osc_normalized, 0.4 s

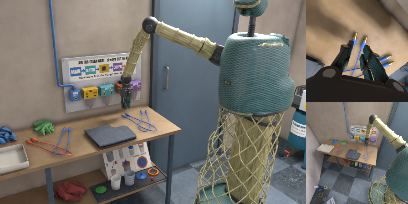R 549 -723 905, 0 -2 -100, -95 -30 1, 29. Base. Camera 1496 1191 1774, -50 -79 -36, -85 52 3

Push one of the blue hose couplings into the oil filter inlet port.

[0.047, 0.083, -0.309, -0.030, 0.005, 0.014, 0.46, 0.000, 0.000, 0.000]
